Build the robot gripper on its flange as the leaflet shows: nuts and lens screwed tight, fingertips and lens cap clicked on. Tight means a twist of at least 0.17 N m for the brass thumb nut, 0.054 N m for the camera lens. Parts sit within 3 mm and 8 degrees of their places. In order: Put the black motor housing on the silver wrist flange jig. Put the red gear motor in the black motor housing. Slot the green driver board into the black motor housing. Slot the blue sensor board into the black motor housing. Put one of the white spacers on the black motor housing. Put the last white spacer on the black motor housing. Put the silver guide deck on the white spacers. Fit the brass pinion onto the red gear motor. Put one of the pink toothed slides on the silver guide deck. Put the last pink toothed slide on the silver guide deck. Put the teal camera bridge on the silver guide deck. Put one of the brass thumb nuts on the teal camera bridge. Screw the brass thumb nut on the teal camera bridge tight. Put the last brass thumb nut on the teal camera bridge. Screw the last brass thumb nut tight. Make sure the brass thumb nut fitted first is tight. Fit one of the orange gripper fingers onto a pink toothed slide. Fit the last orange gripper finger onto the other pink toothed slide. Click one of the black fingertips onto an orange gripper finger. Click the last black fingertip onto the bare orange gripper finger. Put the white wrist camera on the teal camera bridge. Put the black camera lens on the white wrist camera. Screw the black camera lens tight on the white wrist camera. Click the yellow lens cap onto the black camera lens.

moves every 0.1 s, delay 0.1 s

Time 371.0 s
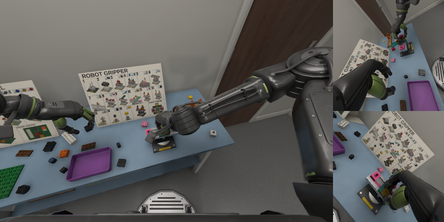C550 R496615314500600501448500586016t513530623i523562624m506560623r490540563l479539557e580537304 L424592308500600501422501437031t515476624i524430626m506430625r490460566l479461559e365554231 E500549

R499499501501516501500i499488496e485500505
R499499500500536501500t505524492r500500497
R498499500500548500500r500501497l500500498e452508512
R498499500500552500500l500500498
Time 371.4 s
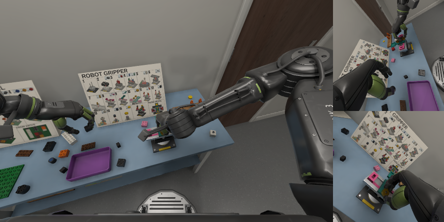C550 R496615314500600501471499596015t511530623i524561624m506560623r490540560l479540555e574538306 L424592308500600501422501437031t515476624i524430626m506430625r490460566l479461559e365554231 E500549

R499499499501552501500t509525492i498491497r500501498l500500498e454514507
R500500499501551501500t511523492i498492497r500501498l500501498
R501500499500547500500t512520493i498493498e465509501
R501500499500541500500t512518495i498494498r499501499
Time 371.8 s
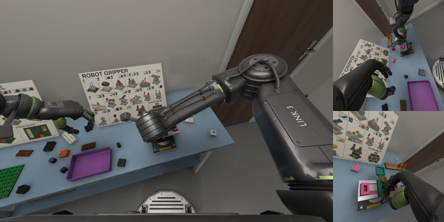C550 R496615315500600500552499585014t509532623i524560624m506562624r490542557l479541552e552544310 L424592308500600501422501437031t515476624i524430626m506430625r490460566l479461559e366554231 E500549

R501500499501527500500t513517495r499501499l500501499e484512500
R501501499500511500500t513516495
Rt513515496r500501499
Rt513515495
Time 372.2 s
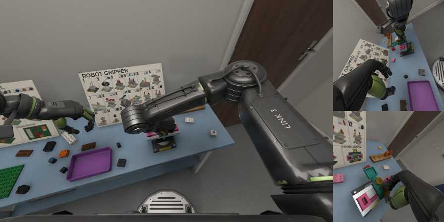C550 R496615315501600500576499565014t510532623i524560624m506563625r490542556l478542551e549547310 L425592308500600501422501437031t515476624i524430626m506430625r490460566l479461559e366554231 E500549

Rt512515496m499490496
R501500499500484500500t505507498i499497499m500496498e504487499
R501499500500462500500t499500500i500501500m500501500e517473498
R502499500500448500500t499498500i500503500m501503500
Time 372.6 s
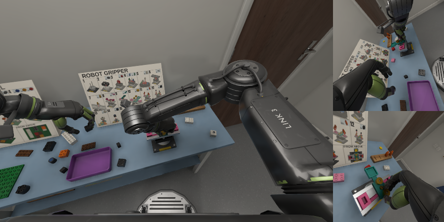C550 R496615314501600500563500577016t512531623i524561625m506563625r490543556l478542551e552541309 L425592308500600501422501437031t515476624i524430626m506430625r490460566l479461559e366554231 E500549

R501499500501445499500t498496500i500504500m500505500
R503499500501444499500t500496500i500506500m500505500r500498504l500499501
R503498500500444499500t502496500i500505500l501498505
R503498500500444500500t504497501i500504501m500502501r500498507l500498504e553492486
